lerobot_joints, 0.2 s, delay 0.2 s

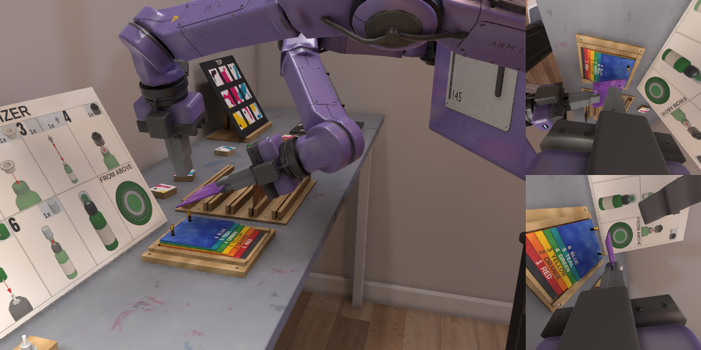R joints 96 17 60 113 -102 -129 86, 524 -91 975, 82 -39 -42, 38 -18 91, 1. L joints 109 -3 52 48 -6 -88 125, 594 -35 1028, -13 -27 -96, 91 -42 0, 0. Torso joints 791. Base. Camera 553 752 1273, -11 -94 -32, -99 11 -1
{"right_j1.pos": 96.3, "right_j2.pos": 16.6, "right_j3.pos": 60.1, "right_j4.pos": 112.9, "right_j5.pos": -101.6, "right_j6.pos": -129.2, "right_j7.pos": 86.1, "right_grip.pos": 1, "left_j1.pos": 108.8, "left_j2.pos": -2.5, "left_j3.pos": 52.3, "left_j4.pos": 47.5, "left_j5.pos": -6.1, "left_j6.pos": -88.2, "left_j7.pos": 125.3, "left_grip.pos": 0, "t1.pos": 790.9, "forward.pos": 0.0, "left.pos": 0.0, "turn_left.pos": 0.0}

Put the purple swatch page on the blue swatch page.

{"right_j1.pos": 92.3, "right_j2.pos": 9.1, "right_j3.pos": 56.0, "right_j4.pos": 102.2, "right_j5.pos": -107.3, "right_j6.pos": -129.3, "right_j7.pos": 88.4, "right_grip.pos": 0, "left_j1.pos": 108.8, "left_j2.pos": -2.5, "left_j3.pos": 52.3, "left_j4.pos": 47.5, "left_j5.pos": -6.1, "left_j6.pos": -88.2, "left_j7.pos": 125.4, "left_grip.pos": 0, "t1.pos": 790.7, "forward.pos": 0.0, "left.pos": 0.0, "turn_left.pos": 0.0}
